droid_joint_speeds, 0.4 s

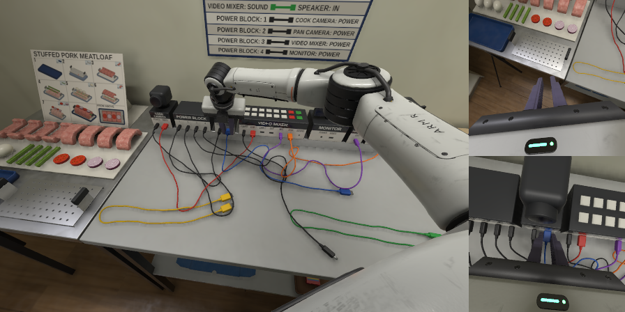R joints 90 20 -100 58 -107 73 71, 685 -218 70, 34 -19 -92, -49 -87 0, 19. L joints 91 86 -84 129 -106 74 45, 452 360 166, 50 0 -87, 0 -100 0, 20. Torso joints 391. Base. Head -22 45. Camera 146 -30 502, 66 -26 -71, -37 -93 0

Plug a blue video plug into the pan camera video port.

[0.00, 0.00, 0.00, 0.00, 0.00, 0.00, 0.00, 0.74, 0.00, 0.00, 0.00, 0.00, 0.00, 0.00, 0.00, 0.85, 0.000, 0.000, 0.000, 0.000, 0.00, 0.00]
